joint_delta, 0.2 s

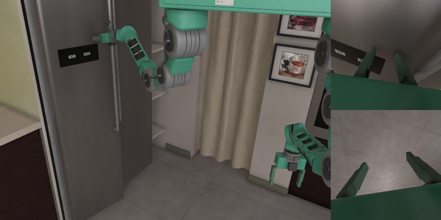R joints -15 -45 4 120 150 96 150, 166 -194 870, -1 -1 -100, 27 -96 1, 104. L joints 47 27 24 63 123 53 26, 456 890 1339, 23 96 -18, 97 -23 0, 48. Torso joints 496. Base. Camera -930 -46 1683, 84 31 -44, 36 -93 2

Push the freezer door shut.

R499500500500499501501500 L508561471440509456525501 B500500500
